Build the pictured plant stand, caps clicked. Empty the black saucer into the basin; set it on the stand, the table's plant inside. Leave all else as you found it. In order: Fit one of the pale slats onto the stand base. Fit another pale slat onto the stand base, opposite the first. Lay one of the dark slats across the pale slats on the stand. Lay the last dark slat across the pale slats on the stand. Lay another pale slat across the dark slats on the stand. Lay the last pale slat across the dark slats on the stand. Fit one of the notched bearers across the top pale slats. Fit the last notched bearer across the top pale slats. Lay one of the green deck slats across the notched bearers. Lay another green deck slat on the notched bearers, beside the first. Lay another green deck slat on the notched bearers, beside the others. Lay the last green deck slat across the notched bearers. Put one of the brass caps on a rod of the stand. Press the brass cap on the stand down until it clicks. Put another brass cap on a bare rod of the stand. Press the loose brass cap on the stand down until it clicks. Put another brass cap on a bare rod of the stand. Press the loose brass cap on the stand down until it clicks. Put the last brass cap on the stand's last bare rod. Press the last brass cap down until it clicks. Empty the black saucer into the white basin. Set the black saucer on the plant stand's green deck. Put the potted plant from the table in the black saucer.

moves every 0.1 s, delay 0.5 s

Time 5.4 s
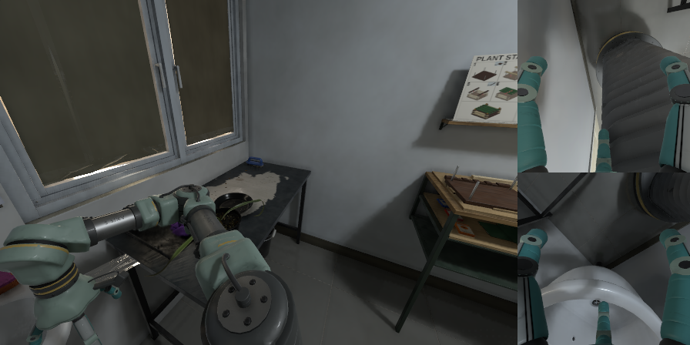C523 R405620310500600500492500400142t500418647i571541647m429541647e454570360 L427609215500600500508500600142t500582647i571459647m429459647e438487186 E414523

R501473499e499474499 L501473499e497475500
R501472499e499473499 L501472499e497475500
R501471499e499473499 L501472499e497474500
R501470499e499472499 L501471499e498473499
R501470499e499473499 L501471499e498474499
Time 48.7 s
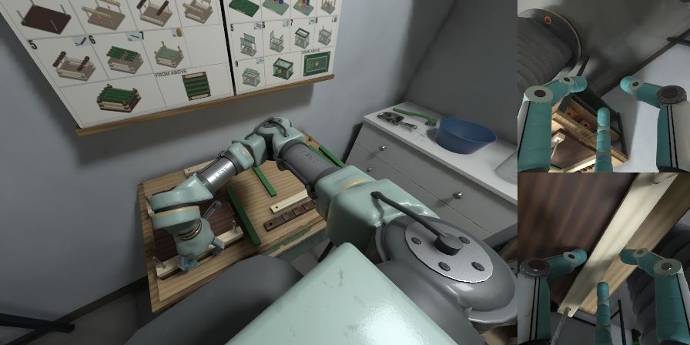C545 R459632302499600506549506413052t500467646i528516647m468517647e509569348 L377604230500600500405501470049t500533647i528483646m472484647e371550160 E466546

R525481531499462499500
R524491530499462499500
R524496531499462499500
R524502530499461498500
R523506530499461498500
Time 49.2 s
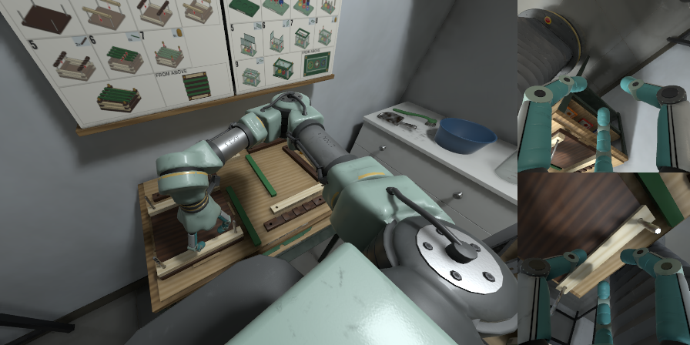C545 R465616310498600505573505432050t500467646i528516647m471516647e520554353 L377604230500600500405501470049t500533647i528483646m472484647e371550160 E466546

R524516531500462498500
R525526532500463499500
R525537531500465499500
R523544528500468499500
R517540521500475499500
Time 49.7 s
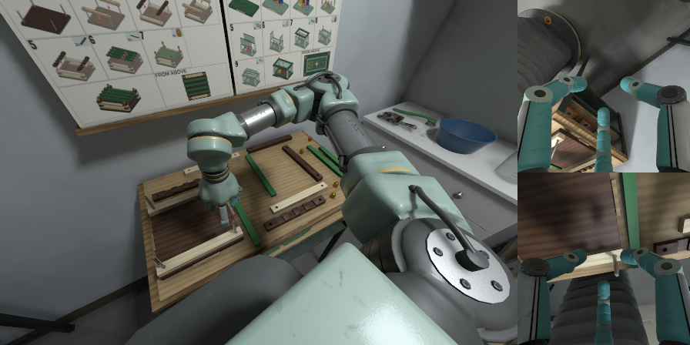C545 R475611323497600502598503480050t500467646i528516647m471517647e538545355 L377604230500600500405501470049t500533647i528483646m472484647e371550159 E466546

R512531514500483499500
R506517506500491500500
hold
hold
hold
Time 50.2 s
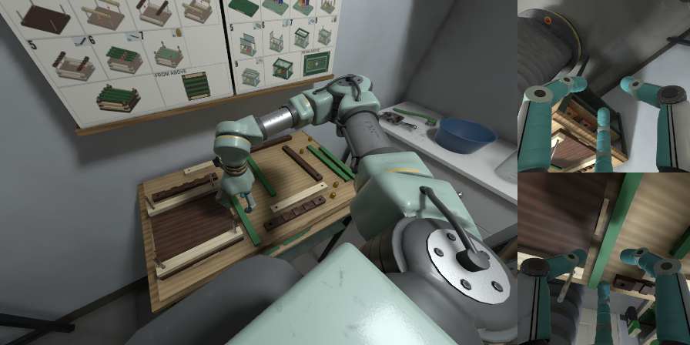C545 R484623336499600500595501532050t500467646i528516647m471517647e551548355 L377604230500600500405500470049t500533647i528483646m472484647e371550159 E466546

R500504500501499500500t500504500i497498500m504498500
R499508500t500505499i493496498m507496498
R499511500t500503500i497498500m503498500
R500510500t500505499i492496498m507496498
R501507500t500511497i487492495m513492495
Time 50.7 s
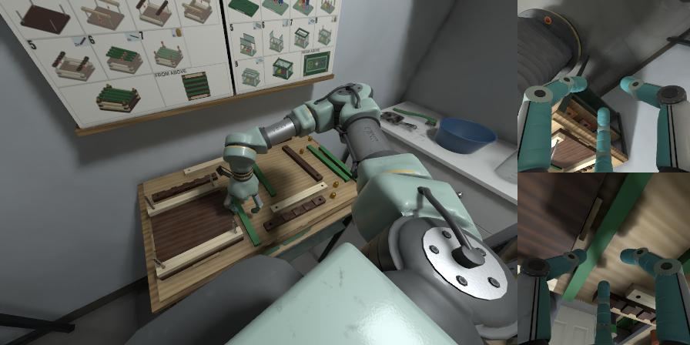C545 R487631340500600500589500546050t500467646i528516647m471517647e553552354 L377604230500600500405500470049t500533647i528483646m472484647e371550159 E466546

R502504500t500499501i502501501m499501501
R505501501m495503502
R508500503
R512500505t500495501
R514500506
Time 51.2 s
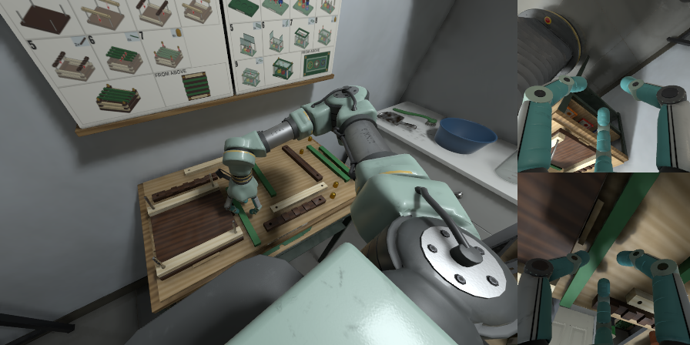C545 R487635340500600500588500547039t500472646i523513646m476514646e552554355 L377604230500600500405500470049t500533647i528483646m472484647e371550159 E466546

R516501507t500498500
R516501507
R512500505t500501500
R507499502
R501495499t500503500
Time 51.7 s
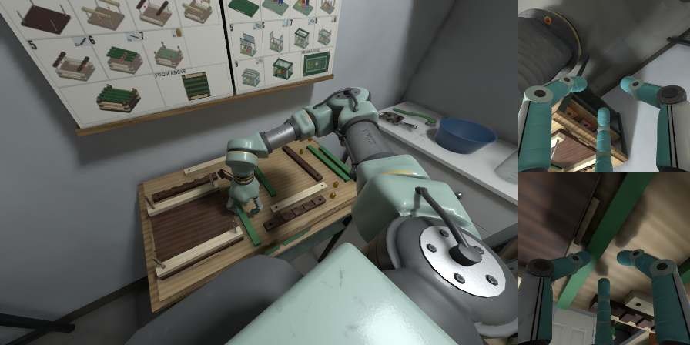C545 R488635341499600501588500547041t500471647i524514647m476514647e554554355 L377604230500600500405500470049t500533647i528483646m472484647e371550160 E466546

R497490497t500503500
R494486496
R494485495
R496489496t500499500
Rt500499500
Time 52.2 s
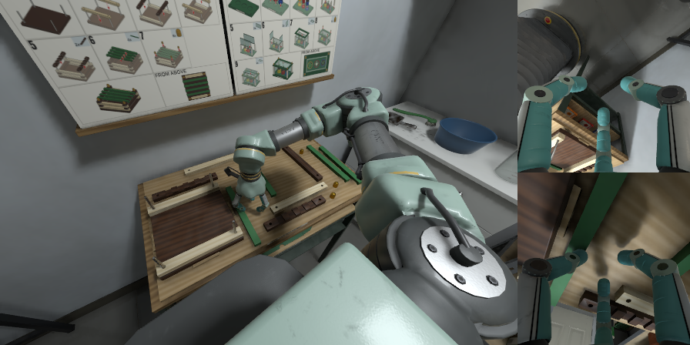C545 R493635343499600500588500547043t500469647i525514647m475514647e559554354 L377604230500600500405500470049t500533647i528483646m472484647e371550160 E466546

hold
hold
hold
hold
hold
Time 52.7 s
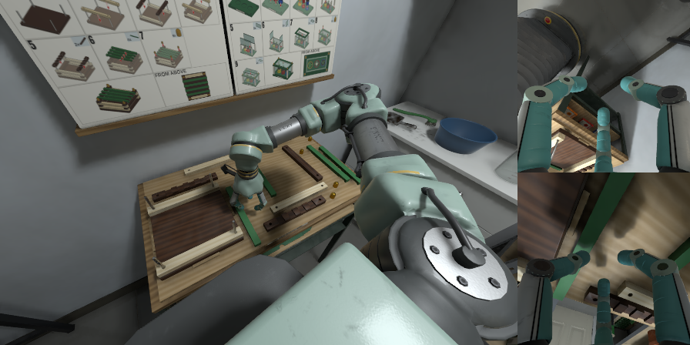C545 R491631342500600501588500547041t500472647i525514647m475514647e557551354 L377604230500600500405500470049t500533647i528483646m472484647e371550159 E466546

R500499500
hold
hold
R501500499
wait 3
R494501495
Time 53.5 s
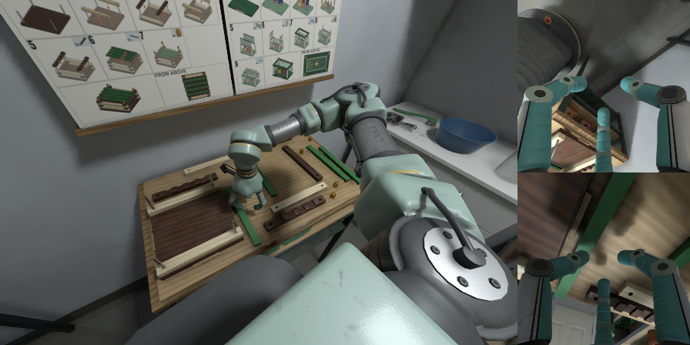C545 R490631342500600501588500547042t500471647i525514647m475514647e557551354 L377604230500600500405500470049t500533647i528483646m472484647e371550159 E466546

R488503491499500500500
R486507489
R490509492
R495512495
R499512498
R501509499
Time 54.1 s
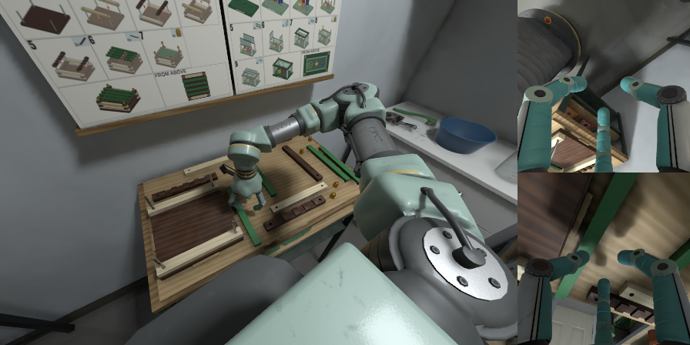C545 R489631341500600501588500547042t500471647i525514647m475514647e556551354 L377604230500600500405500470049t500533647i528483646m472484647e371550159 E466546

R502506500
R503502501
R506500503
R510499504
R513499506
